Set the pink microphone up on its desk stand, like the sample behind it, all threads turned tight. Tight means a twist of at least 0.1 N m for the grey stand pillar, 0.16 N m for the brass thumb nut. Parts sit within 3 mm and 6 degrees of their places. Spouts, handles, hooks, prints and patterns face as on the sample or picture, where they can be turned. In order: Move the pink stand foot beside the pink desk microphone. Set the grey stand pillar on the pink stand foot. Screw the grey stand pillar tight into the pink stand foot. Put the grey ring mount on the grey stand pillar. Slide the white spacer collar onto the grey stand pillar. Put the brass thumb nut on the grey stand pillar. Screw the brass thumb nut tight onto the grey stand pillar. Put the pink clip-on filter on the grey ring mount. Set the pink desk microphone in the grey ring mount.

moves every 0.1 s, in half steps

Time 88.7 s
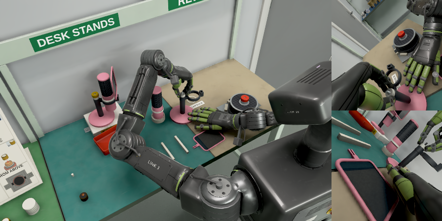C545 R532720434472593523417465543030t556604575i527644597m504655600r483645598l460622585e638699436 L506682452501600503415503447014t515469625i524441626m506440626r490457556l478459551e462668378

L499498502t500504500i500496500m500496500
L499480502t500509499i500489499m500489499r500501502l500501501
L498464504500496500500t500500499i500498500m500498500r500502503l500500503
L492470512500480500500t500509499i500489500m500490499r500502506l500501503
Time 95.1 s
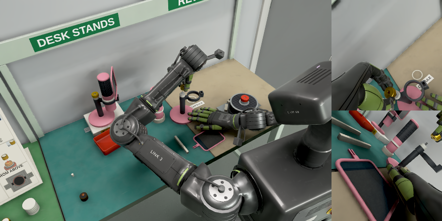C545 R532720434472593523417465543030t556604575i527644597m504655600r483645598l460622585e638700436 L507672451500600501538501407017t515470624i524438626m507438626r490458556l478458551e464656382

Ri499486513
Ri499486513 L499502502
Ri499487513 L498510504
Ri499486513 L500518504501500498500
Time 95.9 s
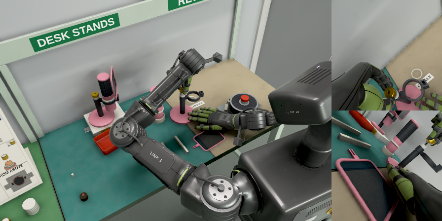C545 R532720434472593523417465543030t556604575i526644597m504655600r483645598l460622585e638700436 L506676451500600501538500407017t515470624i524438626m507438626r490458556l478458551e463658381

Ri500488512 L496510503
Ri499487512 L499508502
hold
Ri499487512
Ri499487512
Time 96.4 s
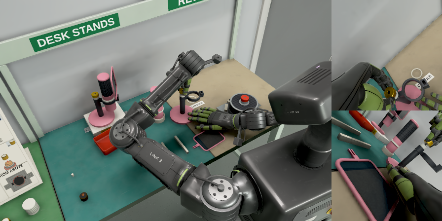C545 R532720434472593523417465543030t556604575i527644597m504655600r483645598l460622585e638700436 L506677452500600501538500407017t515470624i524438626m507438626r490458556l478458551e463659381

hold
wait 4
L499504502500522500500
L499506502500548500500
L499504502500576500500
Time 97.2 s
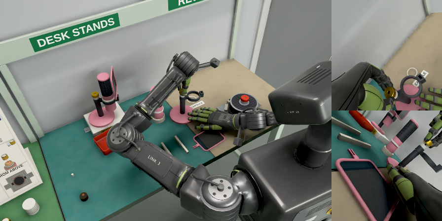C545 R532720434472593523417465543030t556604575i527643597m504655600r483645598l460622585e638700436 L506678451500600500514500401017t515470624i524439626m507438626r490458556l478458551e461661379

L500502500500596500500
L500500500500604500500
Ri499487512 L501500503500608500500
L502502501500606500500
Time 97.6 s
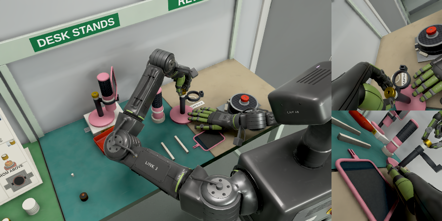C545 R532720434472593523417465543030t556604575i527643597m504655600r483645598l460622585e638700436 L506678451501600499441500420017t514470624i524439626m507438626r490458556l478458551e459665375

L502502501502608501500
L502500501501608498500
L503500499500604500500t502488497i499505498m499507497r500499500
L503500499502586501500t500496499i500502499m500502499
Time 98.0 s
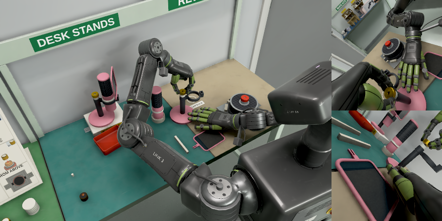C545 R532720434472593523417464543030t556604575i527643597m505655600r483645598l460622585e638700436 L506678451501600500401501484017t515472624i523439625m506438625r490457556l478458551e468664386

L501500498500558500500t500501500i500498500m500498500r500501500
L498506499499512502500t500502499i500496500m501496500r500501500
L497510501500466504500t500504499i500494500m500494500e474514476
L495508502501428503500t500511500i500487500m500487500r500501504l500501504e449522450
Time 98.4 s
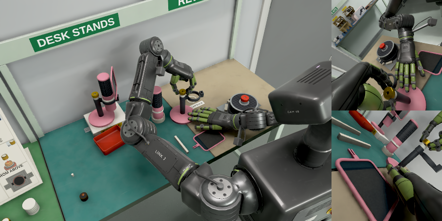C545 R532720434472593523417464543030t556604575i527643597m505655600r483645598l460622585e638700436 L506679451500600500402500481026t515475624i524434625m507434625r490458556l478458551e470663388

Rm504470524 L495504502500406500500m500489500l500501503e443518440
L496500498500398500500t500505500m500493500r500501507l501502506
L498498499500396500500l500500503
L500496500501396498500r500500504l500500503
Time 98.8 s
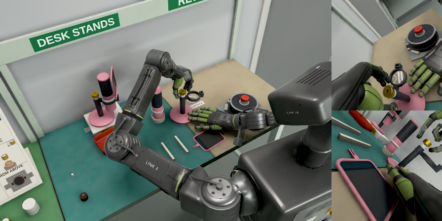C545 R532720434472593523417464543030t556604575i527643597m504655600r483645598l460622585e638700436 L506679451499600500443499418042t515482624i524425625m507425625r490460563l478460556e459665376

L502494501501400498500t500499500r500500502l500500502
L503494508501418498500r500500502
L501498512501440498500r500500502
L500500509498468499500l500500501
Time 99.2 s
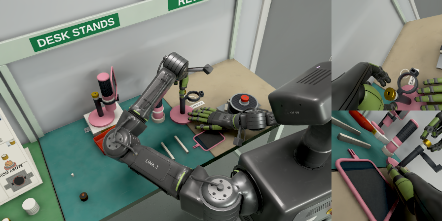C545 R532720434472593523417465543030t556604575i527643597m505655600r483645598l460622585e638700436 L506679452500600501493501400042t515482624i524425625m507425625r490460566l478460558e459662375

hold
L499502502500498500500
Ll501501501
hold
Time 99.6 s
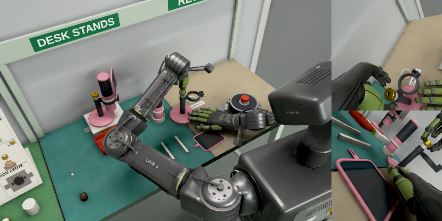C545 R532720434472593523417465543030t556604575i527643597m504655600r483645598l460622585e638700436 L506679452500600501495501400042t515482624i524425625m507425625r490459566l479461559e459662376

L498500504
L496502512
L492504521
Rm504470524 L484504523
